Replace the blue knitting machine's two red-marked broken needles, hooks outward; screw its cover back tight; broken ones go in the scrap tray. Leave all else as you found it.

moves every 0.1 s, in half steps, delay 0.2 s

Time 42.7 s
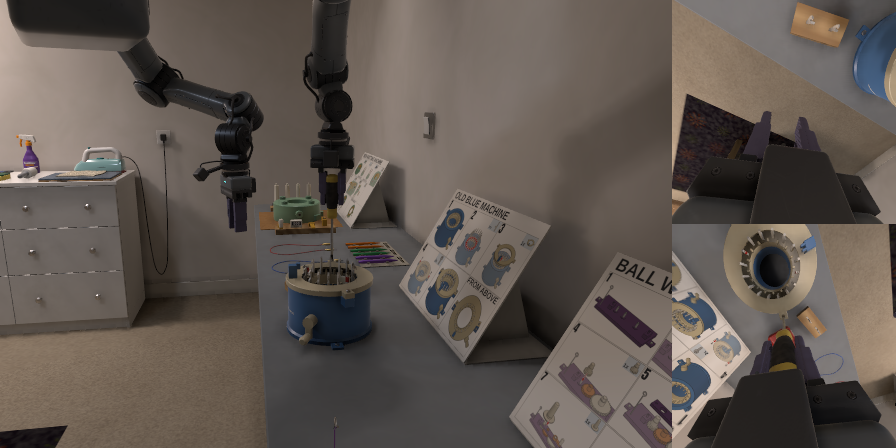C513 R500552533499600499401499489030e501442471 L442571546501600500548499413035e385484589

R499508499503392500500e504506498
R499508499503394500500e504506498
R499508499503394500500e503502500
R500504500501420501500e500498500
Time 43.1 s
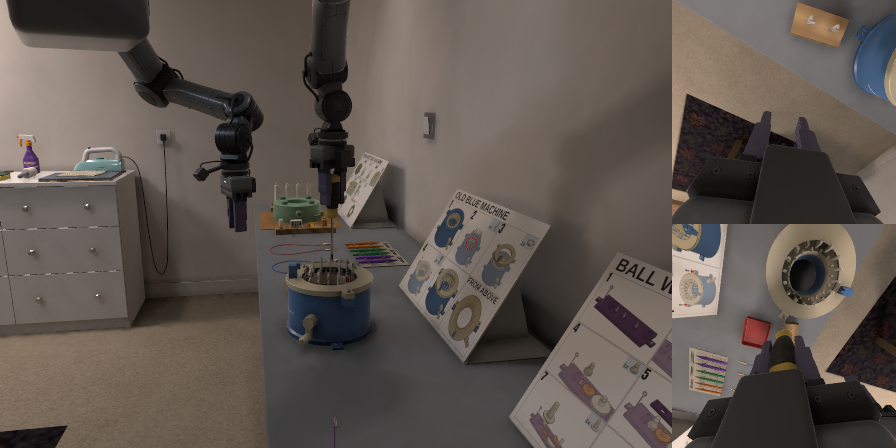C513 R500552532500600500440500420030e501442470 L442571546501600500548499413035e385484589

R500496500501478501500
R499492501500536500500
R497492500500578500500
R500496500500600500500
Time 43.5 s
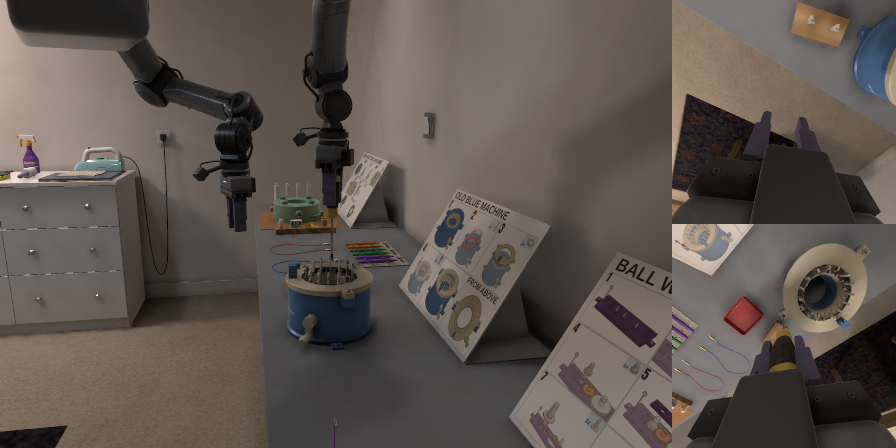C513 R500551532499600500458500409030e501442470 L442571546501600500548499413035e385484589

R501498499500608500500
R500500500500608500500e504524493
R499502499500608500500
R500500500500608500500
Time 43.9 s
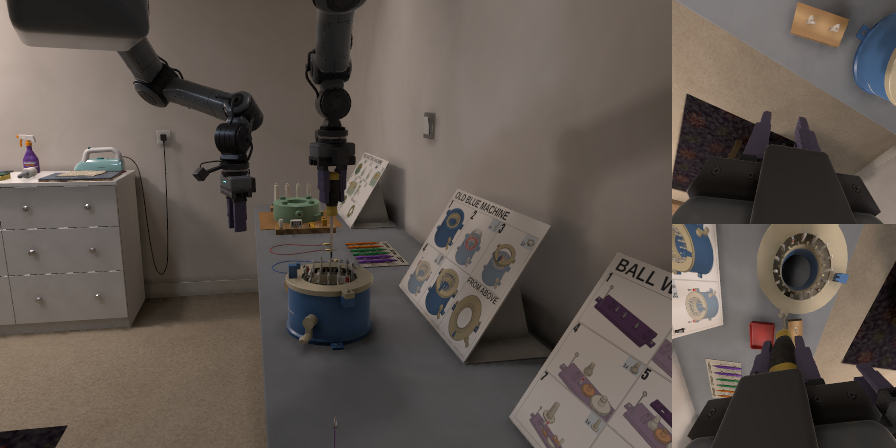C513 R500551532499600500405500468030e503448467 L442571546501600500548499413035e385484589

R503500500499608501500
R501500501499608501500
R499500501499608499500
R499500501499608499500
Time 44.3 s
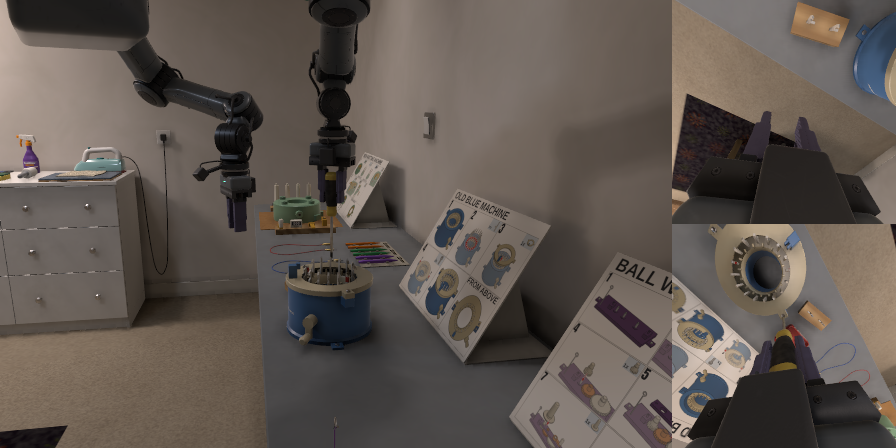C513 R500551532499600501413499549030e503454465 L442571546501600500548499413035e385484589

R499500499500608500500e500518494
R500500497500608500500e501508496
R503500500499608501500e499500501
R502500504499608501500e496502502
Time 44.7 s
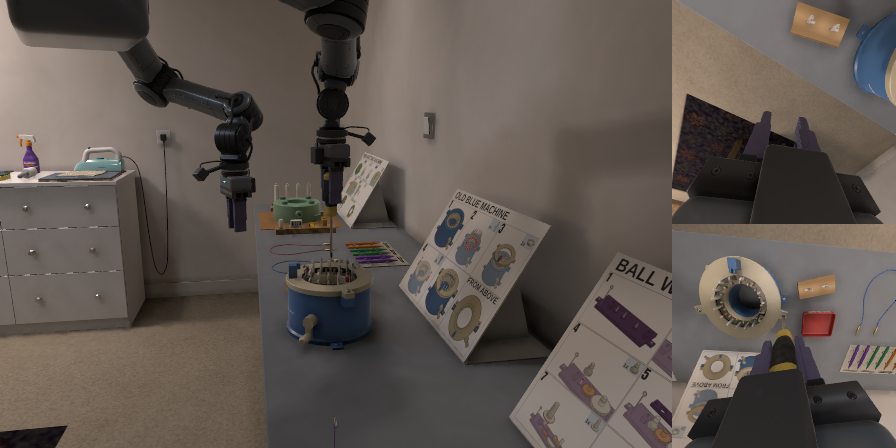C513 R500551532500600500478500597030e503458463 L442571546501600500548499413035e385484589

R499498501500608500500e500500500
R499500499500608500500e501500499
R501500499500608500500e501502499
R501500501499608501500e499500501
